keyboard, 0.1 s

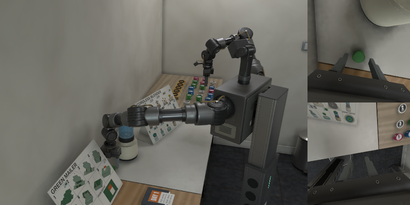R 370 768 2002, 0 100 0, 22 0 98, 36. L -242 1054 1435, 0 100 -1, 96 0 -26, 62. Base. Camera 1092, 0 42 91, 100 0 0

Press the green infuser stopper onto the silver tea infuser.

L> f4
